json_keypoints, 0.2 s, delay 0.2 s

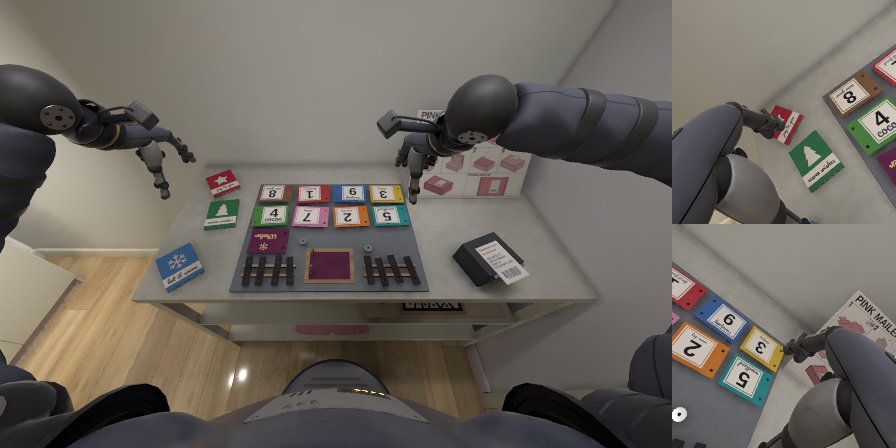R 500 -155 292, 0 0 -100, 100 2 0, 96, tips 15 -12 123, 23 106 124, 6 106 125, -10 40 66, -21 39 61. L 508 344 299, 0 0 -100, -100 0 0, 96, tips 15 12 123, 23 -106 124, 6 -106 125, -10 -40 67, -21 -38 60. Base. Head 0 52. Camera 125 0 616, 61 0 -79, 0 -100 0
{"right": {"points": [500.2, -154.5, 412.3, 442.2, -155.6, 292.3, 558.1, -153.5, 292.2], "thumb": [15.1, -12.3, 123.0], "index": [23.2, 105.6, 124.3], "middle": [5.9, 106.3, 125.3], "ring": [-10.0, 40.0, 66.5], "little": [-21.0, 38.6, 60.5]}, "left": {"points": [508.1, 343.7, 419.3, 450.1, 343.6, 299.3, 566.1, 343.7, 299.2], "thumb": [15.1, 12.3, 123.0], "index": [23.2, -105.6, 124.3], "middle": [5.9, -106.2, 125.3], "ring": [-9.7, -40.2, 66.6], "little": [-21.2, -38.5, 60.1]}, "base": [0.0, 0.0, 0.000], "head": [-0.001, 0.909]}

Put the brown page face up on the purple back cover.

{"right": {"points": [486.4, -152.7, 354.0, 430.8, -165.5, 233.5, 543.6, -138.5, 234.4], "thumb": [15.0, -10.2, 123.5], "index": [23.2, 104.1, 124.8], "middle": [5.9, 104.3, 125.3], "ring": [-10.5, 39.7, 66.6], "little": [-20.6, 38.6, 60.4]}, "left": {"points": [574.3, 310.9, 361.1, 516.3, 310.8, 241.1, 632.3, 310.9, 241.1], "thumb": [15.0, 10.1, 123.5], "index": [23.2, -104.1, 124.8], "middle": [5.9, -104.2, 125.3], "ring": [-10.0, -40.1, 66.7], "little": [-21.0, -38.5, 59.7]}, "head": [-0.001, 0.907]}
